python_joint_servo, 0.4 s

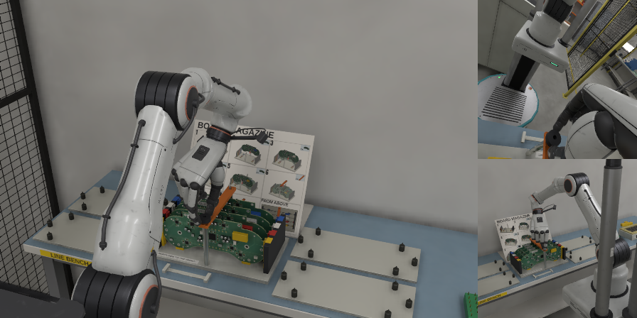R joints -4 38 79 -26 121 161, 558 68 162, -1 0 -100, -93 37 1, 13, tips 14 43 176, 21 91 178, 10 64 89, -14 62 79, -32 60 72. Torso joints 557. Base. Camera -508 -430 920, 83 31 -45, 35 -94 -1
arm.servo_j([-0.061, 0.665, 1.376, -0.462, 2.108, 2.812])
arm.gripper.move(0.013)
arm.move_thumb(0.014, 0.043, 0.176)
arm.move_index(0.021, 0.091, 0.178)
arm.move_middle(0.010, 0.064, 0.089)
arm.move_ring(-0.014, 0.062, 0.079)
arm.move_little(-0.032, 0.060, 0.072)
torso.move(0.557)
base.move(0.000, 0.000, 0.000)

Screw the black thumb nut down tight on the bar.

arm.servo_j([-0.162, 0.676, 1.356, -0.737, 2.191, 2.428])
arm.gripper.move(0.026)
arm.move_thumb(0.021, 0.034, 0.177)
arm.move_index(0.021, 0.099, 0.178)
arm.move_middle(0.009, 0.062, 0.098)
arm.move_ring(-0.014, 0.059, 0.086)
arm.move_little(-0.031, 0.057, 0.078)
